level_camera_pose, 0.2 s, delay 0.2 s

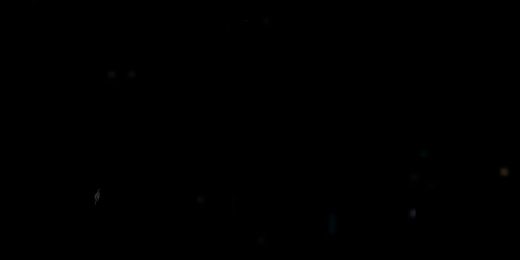R 49 744 691, 92 12 -37, 38 -49 79, 114, tips 15 -25 137, 21 109 140, 4 109 141, -13 110 136, -28 111 118. L -421 564 405, 0 100 0, -1 0 -100, 114, tips 15 24 137, 21 -109 141, 4 -109 141, -13 -110 136, -28 -111 118. Camera 1926, 0 84 55, 100 0 0
R512686423592512463538451579114t500500500i500500500m500500500r500500500l500500500 L395641351500600500499500400114t500500500i500500500m500500500r500500500l500500500

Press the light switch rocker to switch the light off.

done
